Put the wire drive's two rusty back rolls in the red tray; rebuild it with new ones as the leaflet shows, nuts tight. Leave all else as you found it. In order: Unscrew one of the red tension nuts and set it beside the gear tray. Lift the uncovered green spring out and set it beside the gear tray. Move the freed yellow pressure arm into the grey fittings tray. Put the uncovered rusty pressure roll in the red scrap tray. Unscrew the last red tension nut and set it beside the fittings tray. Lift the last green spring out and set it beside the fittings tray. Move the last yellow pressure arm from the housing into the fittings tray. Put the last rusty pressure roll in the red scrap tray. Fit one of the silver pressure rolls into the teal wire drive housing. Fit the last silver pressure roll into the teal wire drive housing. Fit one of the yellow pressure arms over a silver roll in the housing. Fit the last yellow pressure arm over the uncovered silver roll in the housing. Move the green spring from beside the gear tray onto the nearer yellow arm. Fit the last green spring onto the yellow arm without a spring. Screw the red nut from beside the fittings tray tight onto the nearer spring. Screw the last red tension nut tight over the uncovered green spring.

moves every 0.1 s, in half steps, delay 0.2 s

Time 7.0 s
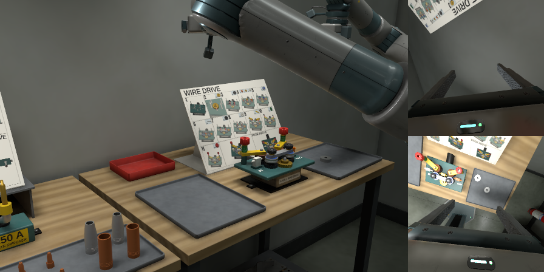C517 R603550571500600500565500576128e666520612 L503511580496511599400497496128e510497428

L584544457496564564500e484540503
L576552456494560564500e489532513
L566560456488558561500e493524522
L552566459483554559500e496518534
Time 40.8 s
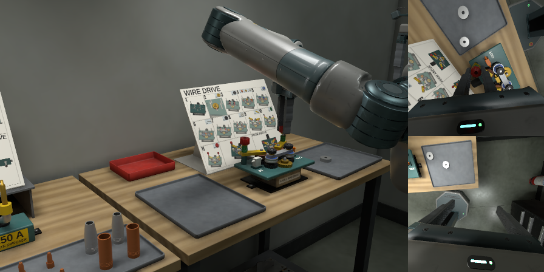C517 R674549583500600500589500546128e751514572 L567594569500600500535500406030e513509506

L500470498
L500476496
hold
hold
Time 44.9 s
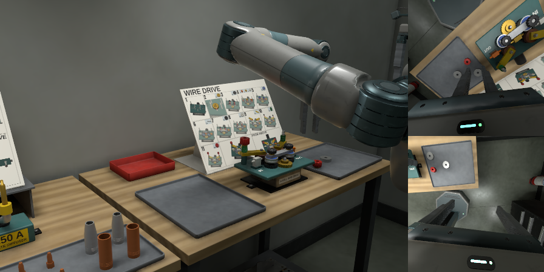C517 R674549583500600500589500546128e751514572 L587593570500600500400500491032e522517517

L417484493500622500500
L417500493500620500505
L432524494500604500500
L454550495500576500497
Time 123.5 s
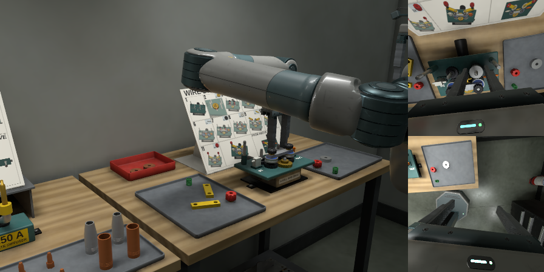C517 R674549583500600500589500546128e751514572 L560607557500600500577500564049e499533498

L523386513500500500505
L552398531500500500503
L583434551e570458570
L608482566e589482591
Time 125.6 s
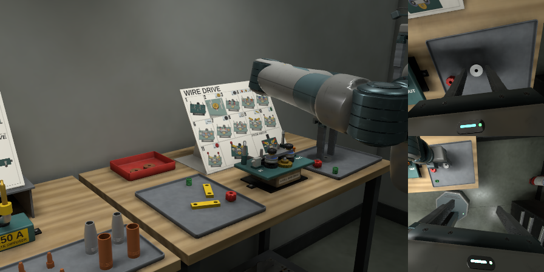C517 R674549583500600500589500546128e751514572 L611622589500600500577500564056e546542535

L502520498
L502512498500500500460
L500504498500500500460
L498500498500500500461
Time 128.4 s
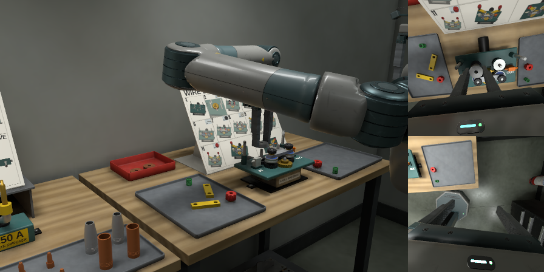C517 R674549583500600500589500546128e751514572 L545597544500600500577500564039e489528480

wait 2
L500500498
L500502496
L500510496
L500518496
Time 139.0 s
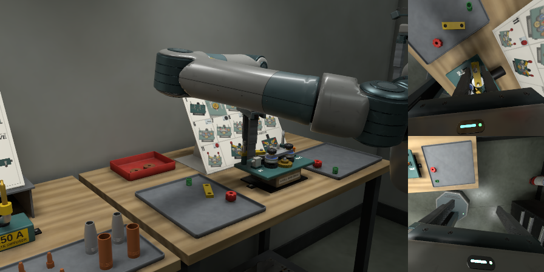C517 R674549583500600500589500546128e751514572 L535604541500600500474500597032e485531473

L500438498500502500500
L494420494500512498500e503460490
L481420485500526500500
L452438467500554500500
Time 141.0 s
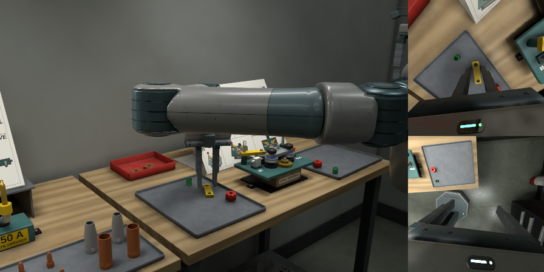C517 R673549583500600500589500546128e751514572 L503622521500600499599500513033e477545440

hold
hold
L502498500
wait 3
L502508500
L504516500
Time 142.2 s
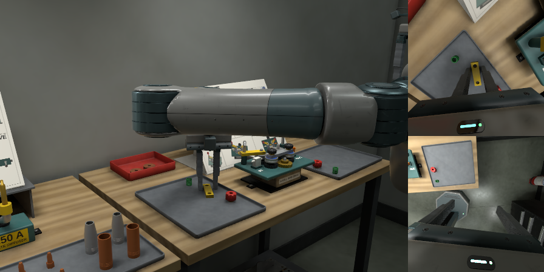C517 R673549583500600500589500546128e751514572 L503624521500600499599500513033e477546441

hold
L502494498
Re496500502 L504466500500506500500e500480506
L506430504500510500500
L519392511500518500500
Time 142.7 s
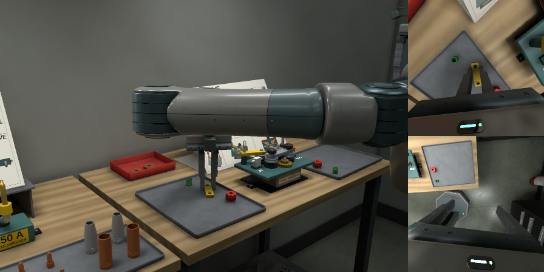C517 R673549582500600500589500546128e751514572 L503625521500600500599500513021e477546440

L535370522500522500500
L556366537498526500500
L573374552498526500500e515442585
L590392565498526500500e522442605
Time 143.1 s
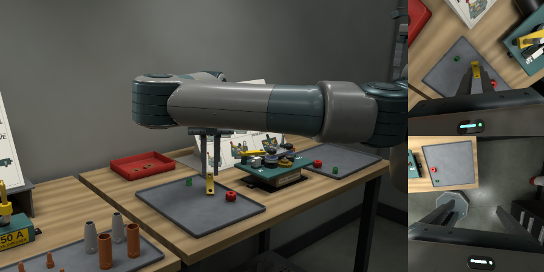C517 R673549582500600500589500546128e751514572 L506610523500600501600500505022e477540442

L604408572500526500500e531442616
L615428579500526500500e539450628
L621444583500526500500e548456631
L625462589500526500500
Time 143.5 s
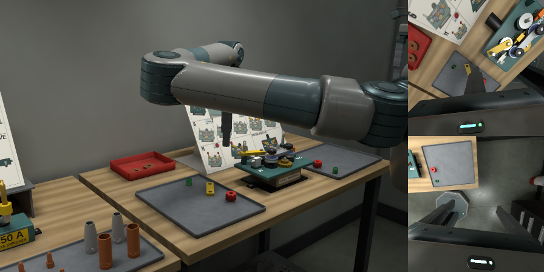C517 R673549583500600500589500546128e751514572 L519592533500600500599500490000e481531457

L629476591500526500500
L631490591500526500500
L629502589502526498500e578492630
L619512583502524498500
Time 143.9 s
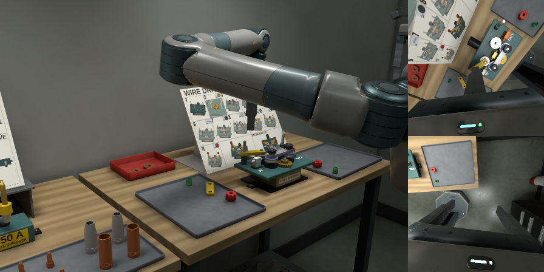C517 R674549583500600500589500546128e751514572 L539584547500600499597500475000e489524479

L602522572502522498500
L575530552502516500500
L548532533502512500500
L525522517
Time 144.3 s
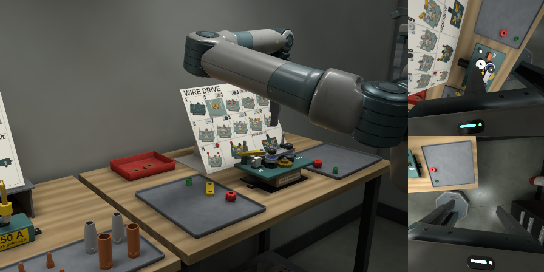C517 R674549583500600500589500546128e751514572 L559586561500600499592500462000e502523499

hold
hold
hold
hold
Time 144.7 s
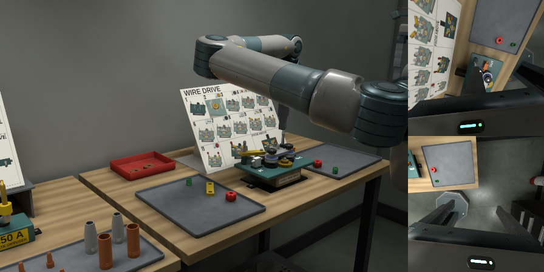C517 R674549583500600500589500546128e751514572 L565590566500600499590500457000e506526505

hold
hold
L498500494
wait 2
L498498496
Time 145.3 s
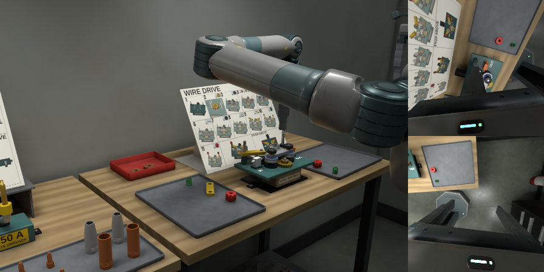C517 R674549583500600500589500546128e751514572 L566590566500600500590500457000e506526505

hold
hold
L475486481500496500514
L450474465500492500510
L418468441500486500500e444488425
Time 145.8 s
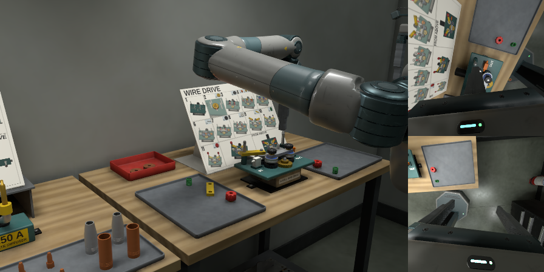C517 R674549583500600500589500546128e751514572 L565590566500600500590500457000e506526505

L397470424500482500504e432486402
L383478415500480500500
L377486411500480500506
L377498411500480500500
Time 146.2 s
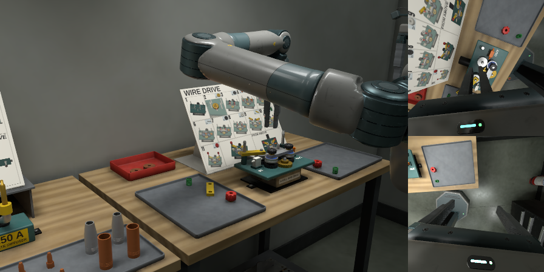C517 R674549583500600500589500546128e751514572 L552586557500600500593500464016e498524495

L377508411500480500506
L379524411498480500500e447528373
L381540413498480500500e457532380
L389560418498480500500e463540384
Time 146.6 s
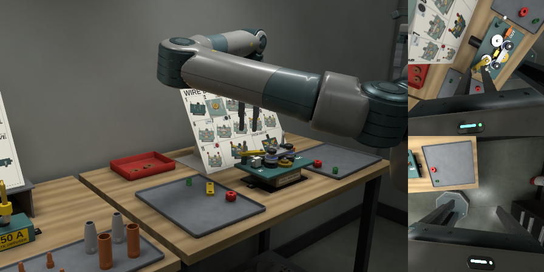C517 R674549583500600500589500546128e751514572 L532586543500600501597500475028e487526474

L399578424500480500500e472548395
L414600435500480502500
L431616448500480502504
L452620463498482502500
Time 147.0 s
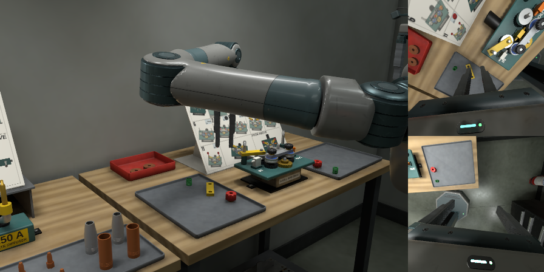C517 R674549582500600500589500546128e751514572 L514596530501600500599499486028e480532454

L469612476500484500497
L483590485500488500500
L494566492500490500500
L498538496
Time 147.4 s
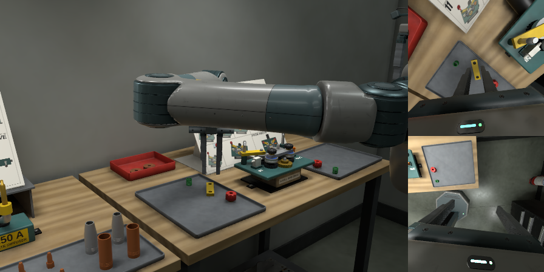C517 R673549583500600500589500546128e751514572 L505615524501600500600499496030e478542444

hold
hold
L502500498
hold
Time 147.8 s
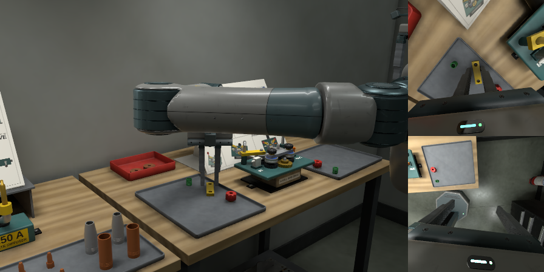C517 R673549583500600500589500546128e751514572 L505622524500600499600500500030e477545443

hold
hold
hold
L504498500
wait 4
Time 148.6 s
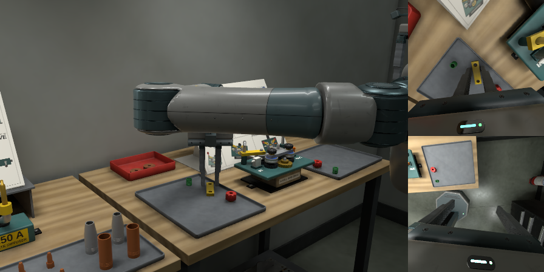C517 R673549582500600500589500546128e751514572 L505622524500600500600500500030e477545444

L502508498
L502516498e498500506
L502516498
L500510500500500500470
hold
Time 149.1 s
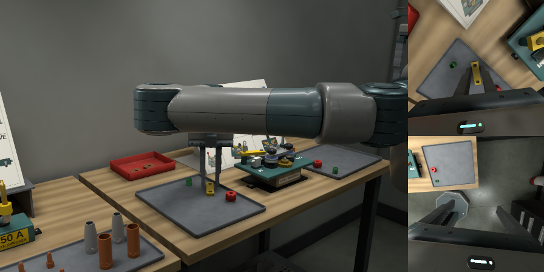C517 R674549582500600500589500546128e751514572 L505623524500600499600500500030e477546444

hold
hold
L500494498
L502466500502504502500
L506432502502510500500
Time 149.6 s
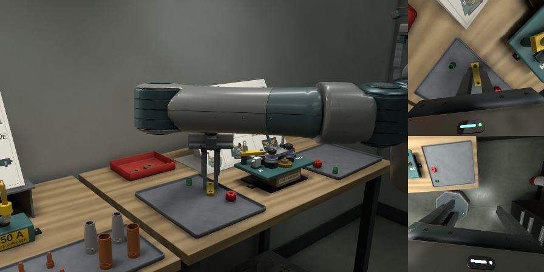C517 R674549582500600500589500546128e751514572 L505625524500600499600500500021e478545444

L517392509500514500500
L531370518500518500500
L550362533500518500500e511438555
L567368544500520500500
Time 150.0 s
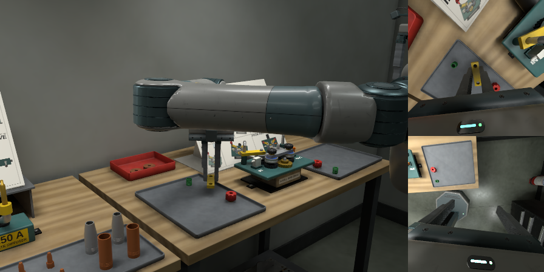C517 R673549582500600500589500546128e751514572 L506613525500600500600500495021e478540445

L585384557498520500500
L600402566498520500500
L613422576500520500500
L619440581500520500500e550454629
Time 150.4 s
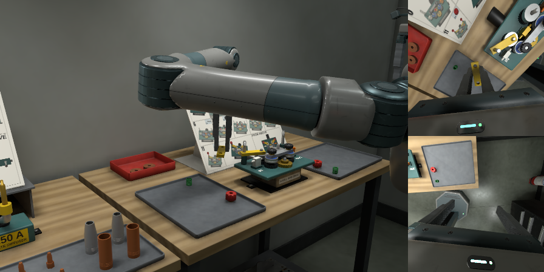C517 R673549582500600500589500546128e751514572 L515595531500600500599500485021e480533454

L625462585500520500500e558462633
L629476589500522500500e566470634
L631494589502520498500e572482630
L629506587502520498500
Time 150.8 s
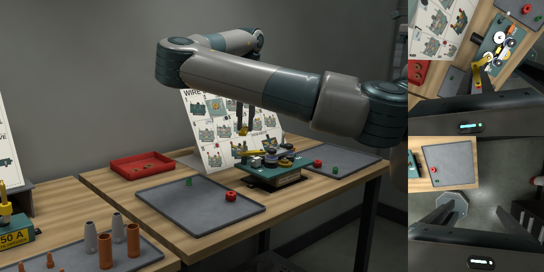C517 R674549583500600500589500546128e751514572 L534584544500600499596500474021e487525475

L617520579502518498500
L600528568502516500500
L573532548502512500500
L548532529502510500500
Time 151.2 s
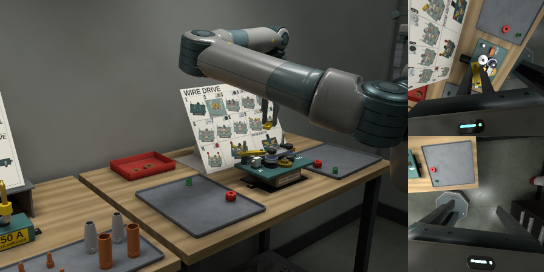C517 R674549583500600500589500546128e751514572 L555584559500600499593500463021e499522496

L523524515
hold
hold
hold
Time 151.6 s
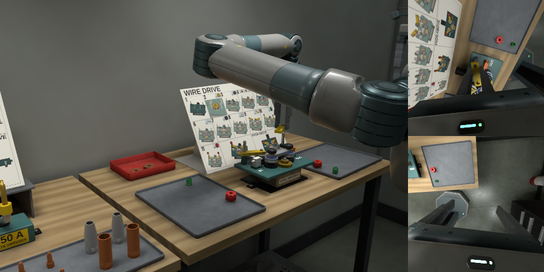C517 R674549583500600500589500546128e751514572 L565589566500600499590500457021e506525505

L500498496
hold
L500498496
L500500496
L500508498
L500520498
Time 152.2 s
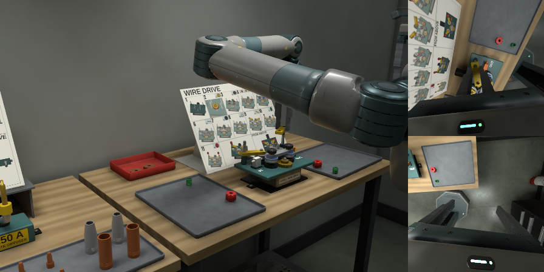C517 R674549583500600500589500546128e751514572 L566590566500600500590500457021e506526505

L500536498
L500552496
L498558498
L500556498
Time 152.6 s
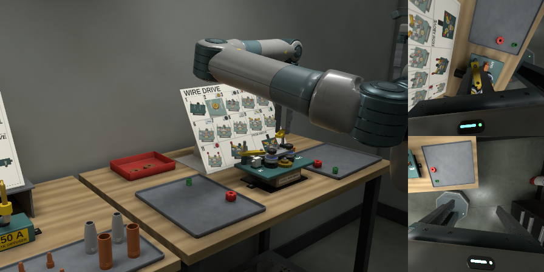C517 R674549583500600500589500546128e751514572 L566594566500600500590500457021e506528505

L498542498
hold
L500508496
hold
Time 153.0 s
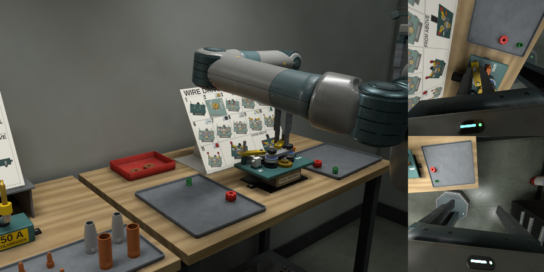C517 R674550583500600500589500546128e751514572 L565603566500600499590500457021e506533506

hold
L500500498
hold
L500500498500500500514
L500500498502500500511e500498500
Le500498500
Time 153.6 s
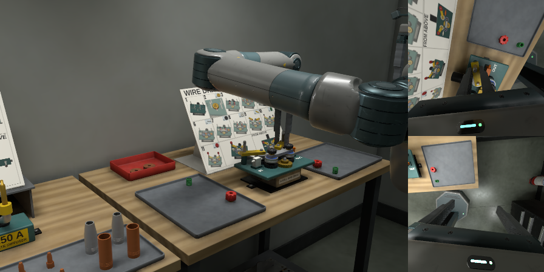C517 R674549583500600500589500546128e751514572 L566603566500600500590500457021e505534506

hold
L498490496
L500458496
L502426498500496500500
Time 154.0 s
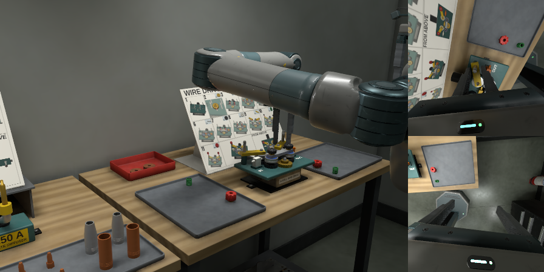C517 R674549583500600500589500546128e751514572 L566603566500600500590500457032e505533506

L514406495500484500500
L534414492500470498504e523442509
L569454484500450500500e538460528
L603498478500434500500e551474543
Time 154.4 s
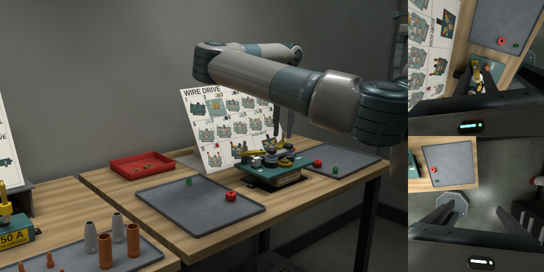C517 R674549583500600500589500546128e751514572 L566594566500600500591500459032e506528506

L627544473498422500500
L633572472498414500500
L633592472500410498500
L625600473500412498503
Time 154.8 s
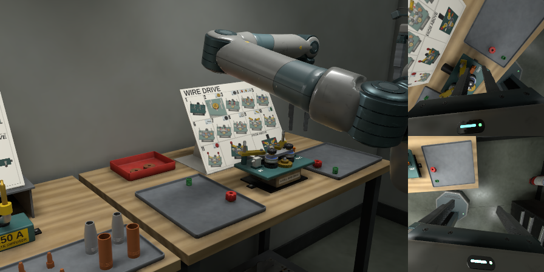C517 R674549583500600500589500546128e751514572 L580591563499600500600501491036e513522511

L611600476502418498500
L593594477500426498494
L567578484502442498500
L541560490502460498500
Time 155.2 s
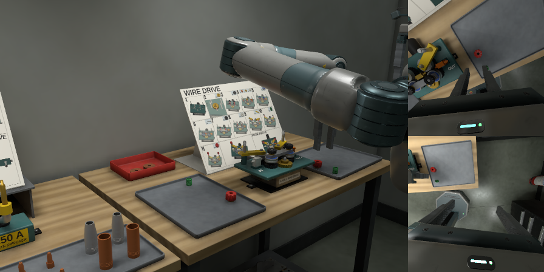C517 R674549583500600500589500546128e751514572 L601607560499600500592501539039e526528523

L520536493502478498500
hold
L502504498500496500500
L500500498
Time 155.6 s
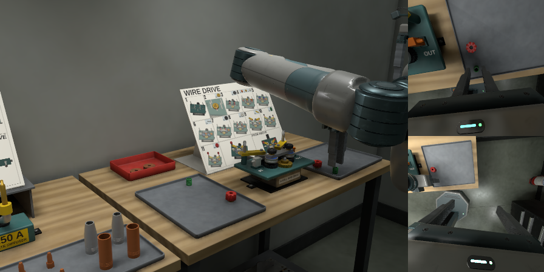C517 R674549583500600500589500546128e751514572 L610618558500600500578500563033e532535527

hold
hold
hold
hold
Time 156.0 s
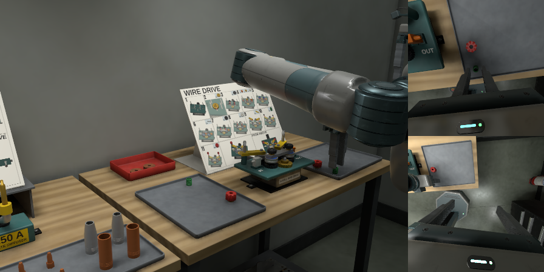C517 R674549583500600500589500546128e751514572 L610619558500600500577500564033e533535528

hold
L498498496
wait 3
L498502498
L498518498
L500536498e502522504
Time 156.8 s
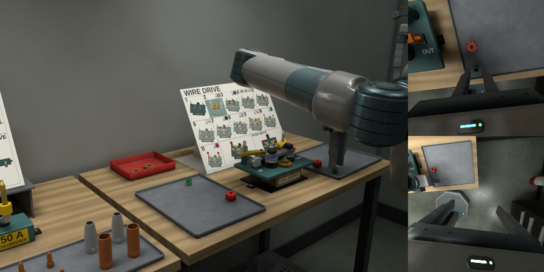C517 R674549583500600500589500546128e751514572 L610619557500600500577500564033e532535528

L500534496e504518504
L500522498500500500467
hold
hold
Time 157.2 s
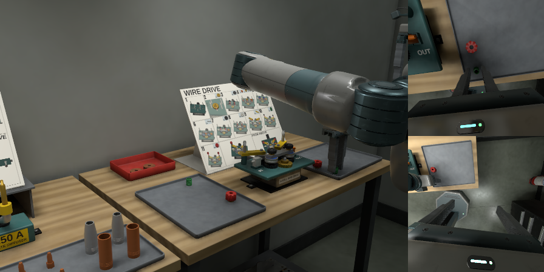C517 R674549583500600500589500546128e751514572 L610623557500600500577500564033e533537528

hold
L498494498
L488468501
L474436504
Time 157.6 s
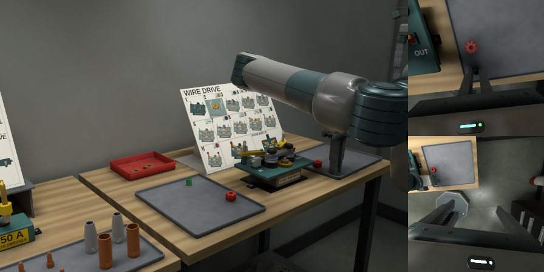C517 R674549583500600500589500546128e751514572 L610624558500600500577500564017e533538528

L447404511
L423388516
L401384524
L387388527
